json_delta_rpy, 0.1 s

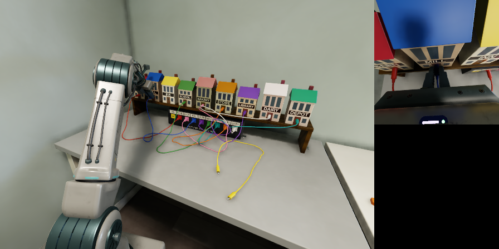R 774 156 159, 62 -15 -77, -24 -97 0, 10. Base. Camera -112 -253 430, 88 19 -43, 22 -98 1

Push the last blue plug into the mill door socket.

{"arm": {"grip": 0.22}, "base": {"forward": -0.3, "left": 0.0, "turn_left": 0.0}}
